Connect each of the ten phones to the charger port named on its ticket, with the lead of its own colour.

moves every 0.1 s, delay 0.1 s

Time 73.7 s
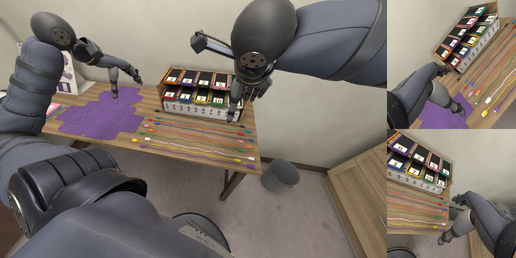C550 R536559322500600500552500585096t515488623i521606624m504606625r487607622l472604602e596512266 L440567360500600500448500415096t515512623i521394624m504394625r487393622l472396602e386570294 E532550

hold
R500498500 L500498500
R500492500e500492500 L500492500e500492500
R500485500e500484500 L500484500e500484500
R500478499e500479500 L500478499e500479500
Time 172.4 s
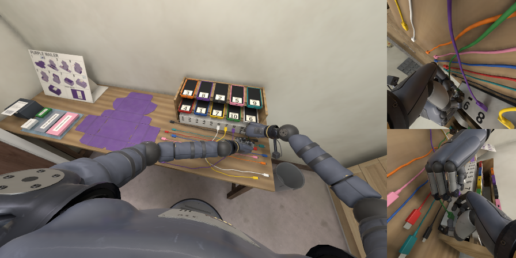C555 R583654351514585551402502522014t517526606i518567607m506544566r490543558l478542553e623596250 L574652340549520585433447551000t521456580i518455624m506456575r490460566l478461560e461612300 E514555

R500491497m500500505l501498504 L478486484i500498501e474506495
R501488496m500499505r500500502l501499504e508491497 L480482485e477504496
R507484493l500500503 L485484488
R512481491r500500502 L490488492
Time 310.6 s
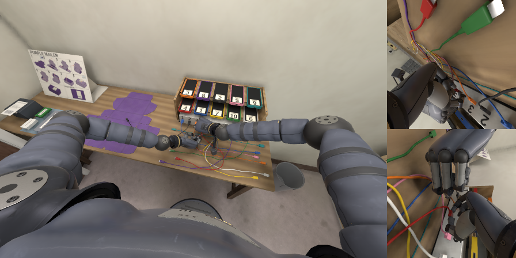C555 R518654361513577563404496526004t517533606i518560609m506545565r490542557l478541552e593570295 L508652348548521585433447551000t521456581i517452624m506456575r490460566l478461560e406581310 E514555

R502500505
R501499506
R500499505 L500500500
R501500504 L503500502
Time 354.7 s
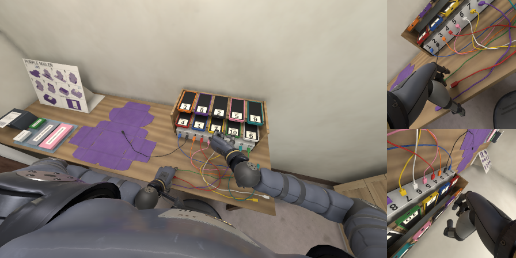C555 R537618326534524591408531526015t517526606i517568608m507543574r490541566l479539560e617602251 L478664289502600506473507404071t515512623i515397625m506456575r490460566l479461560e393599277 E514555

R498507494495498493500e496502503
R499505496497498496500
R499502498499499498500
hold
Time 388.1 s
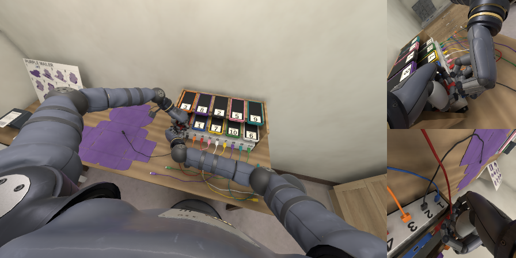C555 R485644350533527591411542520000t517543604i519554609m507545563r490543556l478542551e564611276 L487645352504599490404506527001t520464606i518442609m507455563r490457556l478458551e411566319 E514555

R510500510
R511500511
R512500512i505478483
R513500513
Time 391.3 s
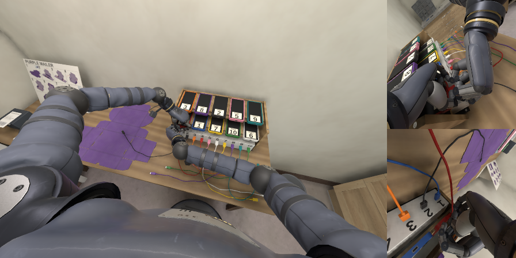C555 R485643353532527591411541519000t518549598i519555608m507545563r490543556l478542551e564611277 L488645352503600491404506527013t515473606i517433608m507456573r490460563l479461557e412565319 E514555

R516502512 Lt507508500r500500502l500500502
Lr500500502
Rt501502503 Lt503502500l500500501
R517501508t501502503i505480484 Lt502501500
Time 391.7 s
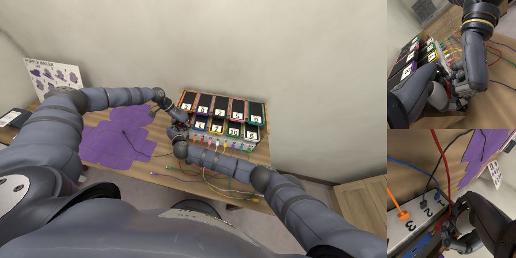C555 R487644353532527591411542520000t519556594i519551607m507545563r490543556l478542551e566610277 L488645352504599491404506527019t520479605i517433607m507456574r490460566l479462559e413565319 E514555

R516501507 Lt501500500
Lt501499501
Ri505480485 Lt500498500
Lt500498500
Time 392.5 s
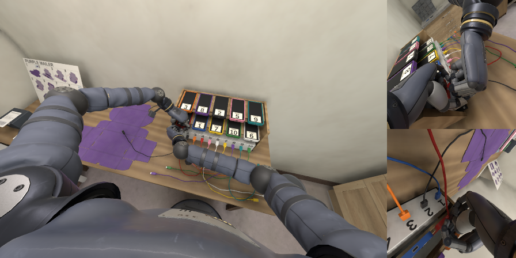C555 R487644353533527591411542520000t520557594i519551607m507545563r490543556l478542551e566611277 L487645352504599490404506527015t519475605i517433608m507456574r490460566l479461559e412565319 E514555

R508499499 Lt498499501
R505498496i505479484
R503497492t501502502i505479483 L503500499
R502495490i505479482 L503496498t498500501
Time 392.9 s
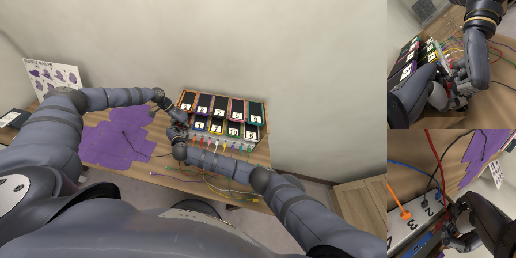C555 R486643351534526590412542521000t520556595i519551608m507545563r490543556l478542551e564611276 L487645352503599490404506527014t517474605i517433608m507456574r490460566l479461559e411565318 E514555

R501493487t501503502 L502492498t500499501
R499491485t500502503i504482485m500501498r500501499l500500499 L499489498
R496490483t498488511i500501499m500499502r500499501l501499502 L494486498
R495491483m500498505r500498504l501498504 L489481499
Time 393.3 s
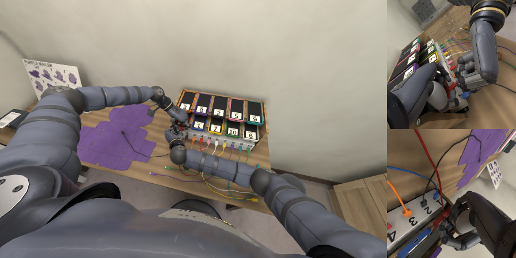C555 R485640346534526590412542521000t520555595i520549608m507546562r490544556l478542550e564612275 L486642351503599490404506527013t517473606i517434608m507456574r490460566l479461559e409564318 E514555

R496493487m499498507r500498506l501498505 L488481499
L489484499
R501499499i500498497m500500503l500500502 L493490500
L498496500
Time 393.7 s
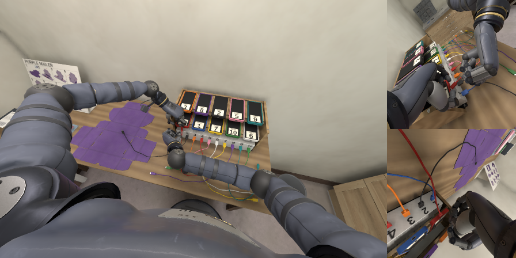C555 R484638342534526590412542521000t519554596i519551609m506543569r490541561l479540555e565613274 L482635351504599491404506527013t517473606i517434608m507456574r490460566l479461559e405561316 E514555

R501500500 L501499500
hold
Rl501500500
hold
hold
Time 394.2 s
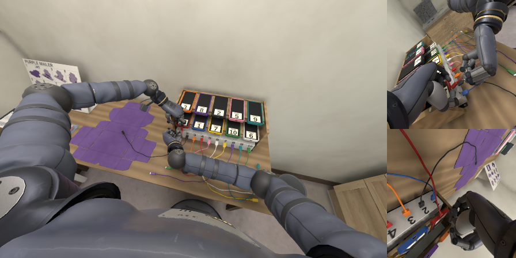C555 R484638342534526590412542521000t519554596i519551609m507543570r490541562l479540556e565613273 L481634351503599490404506527013t517473606i517434608m507456574r490460566l479461559e404560315 E514555

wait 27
R501502496t499489510i501499498 L502502500500498500500t500498499i500501499
R503503492t499485510i500504498m500500502r500500502l500500502 L504503499501495500500t501494498i501506498m500500499r500500498l500499499
R503504490t498480510i499509498 L506506498502490500500t500498499i500502499m499500500r499500500l500499500e496497498
R503503491t499480510i499509498m500500502r500500502 L508508499502487500500t501494498i501506498m500500498r500499498l500499499
R502502494t499486506m500500502r500500502l500500502 L509509499502485500500t500502501i500498501m500500501r500500501l500500501
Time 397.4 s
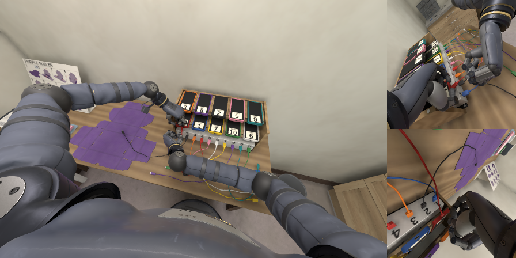C555 R485639339534526590412542521000t518545601i518557610m507543571r490541563l479540558e566614272 L483636351504600492402506520007t518469605i518437606m506456573r490460565l479461559e403560315 E514555

Rt500495501m500500502 L510510499503485500500i499497502
Rr500499501l500499501 L509511499503487500500
Rr500499501 L507511499502490500500
L504511499
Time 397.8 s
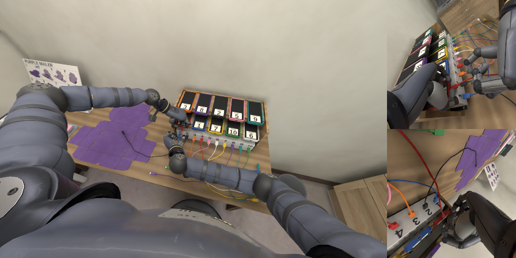C555 R486639338534526590412542521005t518532606i518562608m507543574r490541565l478540559e566615271 L487640350505600496400505500010t518470606i517435608m506456574r490460566l478461559e402559314 E514555

L501511499
L500510500
L500508500
L500504500
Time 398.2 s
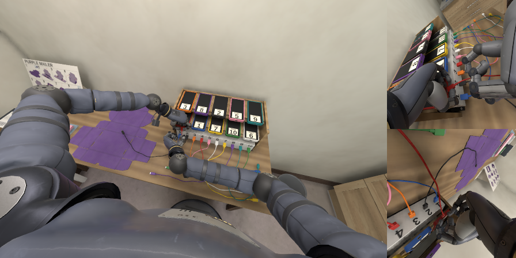C555 R486639338534526590412542521006t518532606i518562608m507543574r490540566l478539559e566615271 L488644350505600497400505495010t517471606i517435608m506456574r490460566l478461559e403561314 E514555

L500501500
hold
hold
Lt500495500i501505500
L500501500
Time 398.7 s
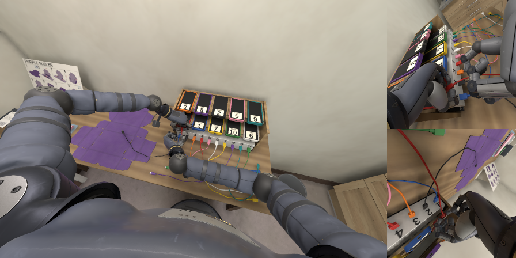C555 R486639338534526590412542521006t518532606i518562608m507543574r490540566l478539559e566615271 L488646350505600497400505495010t517471606i517435608m506456574r490460566l478461559e403562314 E514555

Li501505500
Li500505500
Li500505500
Lt500503500i500501499
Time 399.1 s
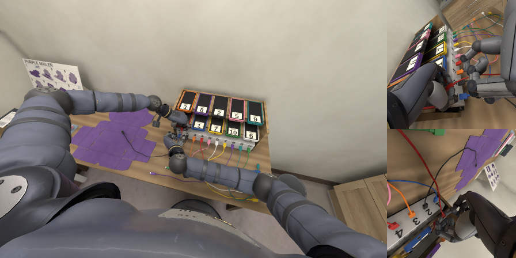C555 R486639338534526590412542521006t518532606i518562608m507543574r490540566l478539559e566615271 L488646350505600497400505495002t517466606i518441608m506456574r490460566l478461559e404562314 E514555

Lt500500499i500502498m500500499r500500499l501500499
Lt501498499i501503498m500500497r500500497l501500497
hold
Lt500497499i500504499m500500497r500500497l500500497
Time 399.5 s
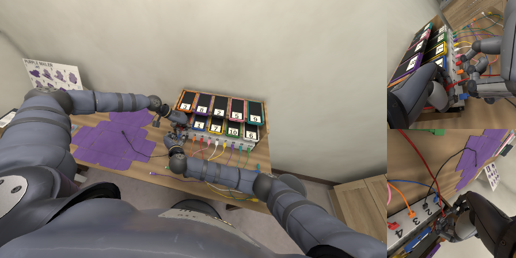C555 R486639338534526590412542521006t518532606i518562608m507543574r490540566l478539559e566615271 L488646350505600497400505495002t518467606i519443607m506456572r490460564l479461558e404562314 E514555

Lt500497499m500500497r500500497
Lm500500497r500500497l500500498
Lt500495498i501506497m500500497l500499498
L499500500500503500500t501488494i503512493m500500497r500499498
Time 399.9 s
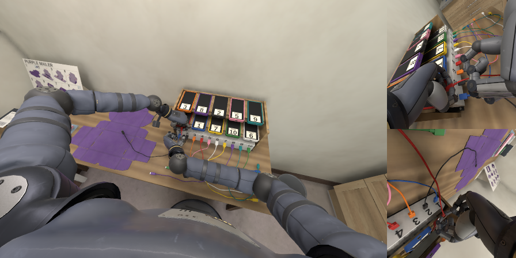C555 R486639338534526590412542521006t518532606i518562608m507543574r490540566l478539559e566615271 L488646350505600497400505495001t518466606i518443608m507456568r490460560l479461555e404562314 E514555

L498500500499507500500t502481489i504518488l500499499
L498500500498509500500t502480488i504519487m500499498r500499498l500499498
L498500500498509500500t502480488i504520486m500499498e506500504
L498500500499509500500m500499498r499499498l500499498
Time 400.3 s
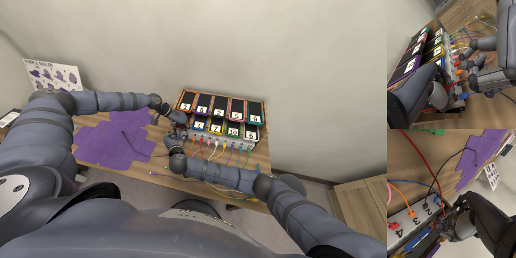C555 R486639338534526590412542521006t518532606i518562608m507543574r490540566l478539559e566615271 L487646350505600495400505505000t518464606i519443608m507456565r490459558l478459553e404564315 E514555

L498500500499509501500i504520486
L497500501499509501500m500500499r500499499
L498500501499509501500
L498500501m500500499r500499499
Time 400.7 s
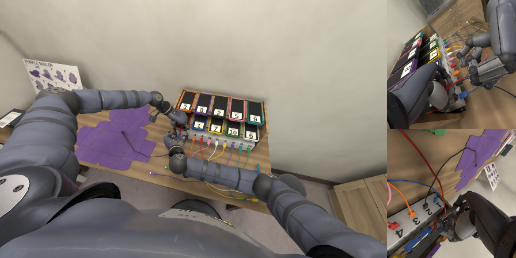C555 R486639338534526590412542521006t518532606i518562608m507543574r490540566l478539559e566615271 L487646350504600493402505518000t519464606i519443608m507455563r490458557l478458551e407564316 E514555

L498500501499502500500
hold
hold
R499501505 L499500501
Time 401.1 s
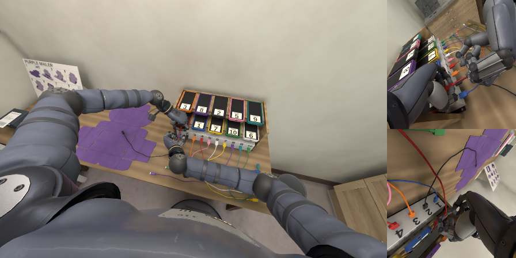C555 R486639338534526590412542521006t518532606i518562608m507543574r490540566l478539559e566615271 L486646350504600492402506521000t518464606i519443608m507455563r490457556l478458551e408565317 E514555

R498502510e498495507
R498503513 L499500502
R498505513
R499505513
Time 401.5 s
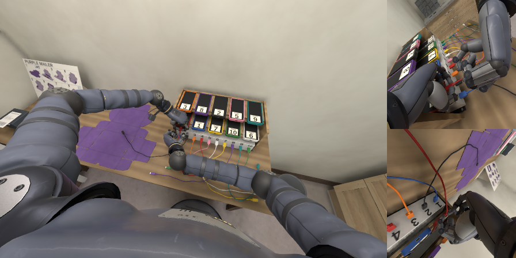C555 R485640342534526590412542521006t518532606i518562608m507543574r490540566l478539559e565613273 L486646350504600491403506522000t518464606i519443608m507455563r490457556l478458551e408565317 E514555

R500505512 L499500502
R501505511
R501505510
R502504508 L499500503
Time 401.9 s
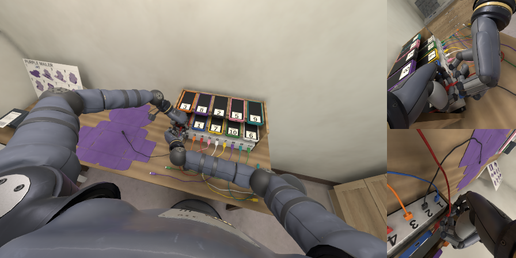C555 R485642346534526590412542521006t518532606i518562608m507543574r490540566l478539559e564612275 L486646350504600491403506522000t518464606i519443608m507455563r490457556l478458551e408565317 E514555

R502503507 Li504521485
R502501506 L500500504
R501501504
hold
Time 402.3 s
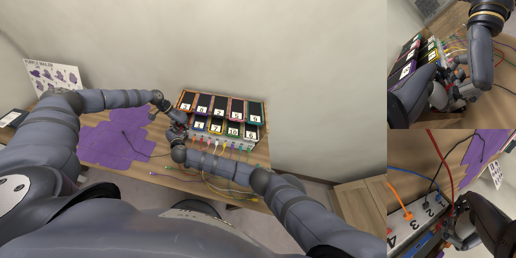C555 R486643349534526590412542521006t518532606i518561608m507543574r490540566l478539559e564612275 L486646351504600491403505522000t518464606i519443608m507455563r490457556l478458551e408565317 E514555

hold
R501501504i499501501
R502501505
Ri499502501
hold
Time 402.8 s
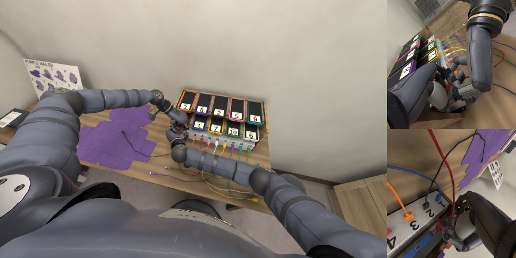C555 R486644350534526590412542521005t518532606i518561607m507543574r490540566l478539559e564612276 L486646351504600492403506522000t518464606i519443608m507455563r490457556l478458551e409565318 E514555

hold
Rt500505500i500497501
Ri500496501
hold
Ri500496501
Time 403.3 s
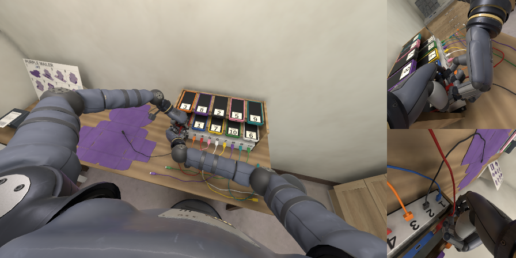C555 R486644350534526590412542521003t517534606i518560607m507543574r490540566l478539559e564612276 L486646351504600492403506522000t518464606i519443608m507455563r490457556l478458551e409565318 E514555

Ri500501500 L500501503
R502500504500500500500t500499500i500500501
Rt501505497i502493497m500500499r500500499l501500499
Rt500501501i500501501m499500501r500500501l501500500
Rt500503501r500500501 Lt501482489i504521484
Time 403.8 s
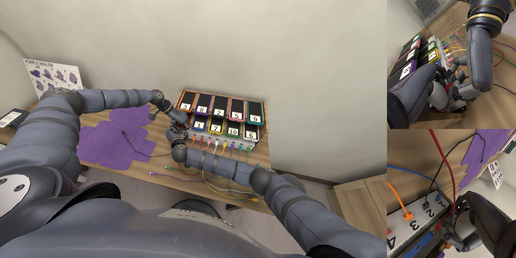C555 R486644350533526591412542520000t518537605i519557607m507543573r490540566l479539559e564612276 L487646351504600491403506522000t518464606i519443608m507455563r490457556l478458551e409565318 E514555

hold
hold
R501500504t500502501
Rt500502501
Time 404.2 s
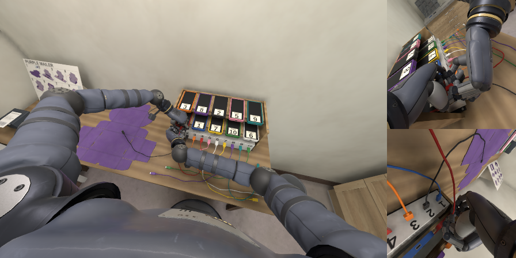C555 R486644350533526590412542520000t518539606i519559608m506543575r490540567l479539559e564612276 L486646351504600492403505522000t518464606i519443608m507455563r490457556l478458551e409565318 E514555

hold
Rt500502501
Rt500503500
hold
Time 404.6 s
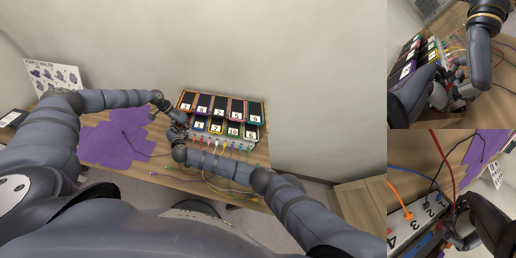C555 R486644350534526590412542520000t518540606i519560608m506543575r490540567l479539559e564612276 L486646351504600492403505522000t518464606i519443608m507455563r490457556l478458551e409565318 E514555

hold
hold
hold
Rt500503501
Rt500503498i500495498m500500499r500500499
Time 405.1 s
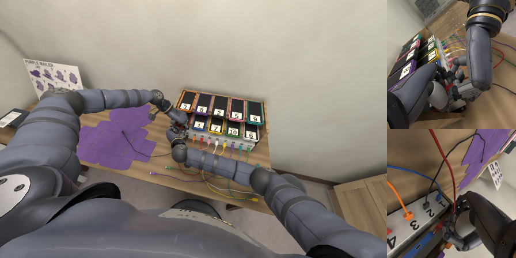C555 R486644350533526590412542520000t518541606i519560608m506543575r490540567l479539559e564612276 L486646351504600492403505522000t517464606i519443608m507455563r490457556l478458551e409565318 E514555

Rt502510493i502487493m501500497r500500497l500500498
Rt503517487i504481487
Rt503518487i504481487m500500497r500500497l501500497
Rt503515490i504482488m500500497r500500497
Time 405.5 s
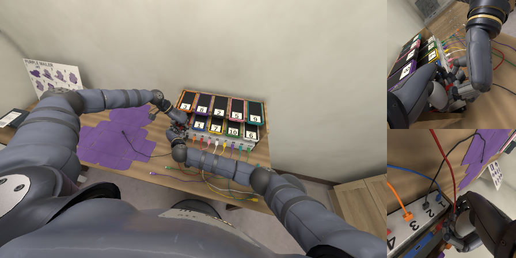C555 R486644350533526590412542520000t518544603i519558607m507543572r490540564l479539558e564611276 L487646351504600491403506522000t517464606i519443608m507455563r490457556l478458551e409565317 E514555

Rm500500497r500500497l501501497
Rm500500497r500500497
Rm500500497r500500497l500500498
Rm500500497r500501497l500500498
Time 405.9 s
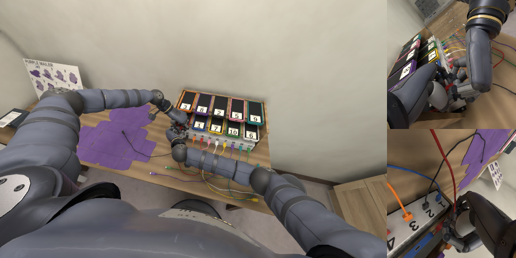C555 R486644350533526591412542520000t518545603i519558607m507543569r490540561l479540555e564611276 L487646351504600491403506522000t517464606i519443608m507455563r490457556l478458551e409565317 E514555

Rm500500497l500500498
Rr500501498l500501498
Rm500501498
R503499502r499501499l500501499
R505498502m500501499r499501499l500501499
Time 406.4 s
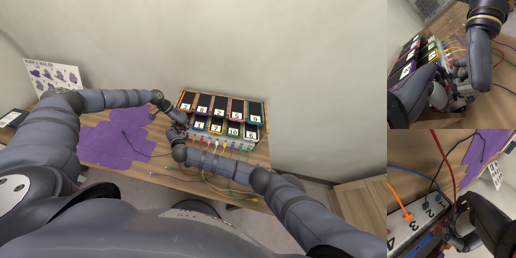C555 R486644350533526591412542520000t518545603i519558607m507544564r490541557l479540552e564611276 L487646351504600491403506522000t517464606i519443608m507455563r490457556l478458551e409565317 E514555

R506497502m500501499
R506497503500501500500i504481488r500501499
R507498505 Lt503482490i505521483
R507498506t502515490
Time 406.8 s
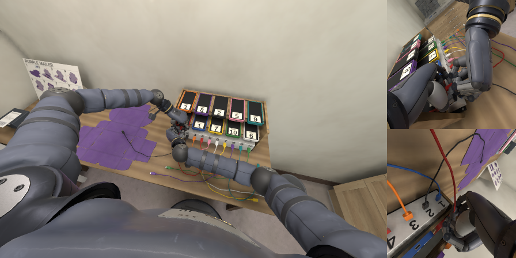C555 R486643350533527591411542520000t518545603i518558607m506545563r490542556l478541551e565611276 L487646351504600491403506522000t517464605i519443608m507455563r490457556l478458551e409565318 E514555

R508499508r500501500
R508499509
R509499510
hold
